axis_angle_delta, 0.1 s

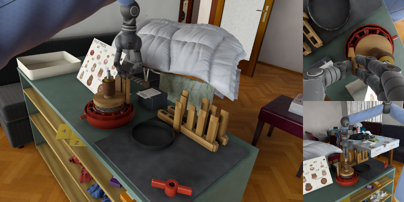R 752 166 231, -3 2 -100, -84 54 4, 2, tips 0 -13 176, 15 11 177, -15 12 177. Base. Camera 229 -636 600, 57 68 -47, 78 -62 6

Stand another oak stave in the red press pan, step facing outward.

position: 0.0 0.0 -0.4; rotation: 0.26 0.18 -0.95 0.2; gripper: 0.0; thumb: 0.0 2.7 -1.5; index: 0.0 -2.3 -1.1; middle: 0.0 -2.0 -1.0
base: 0.0 0.0 0.0
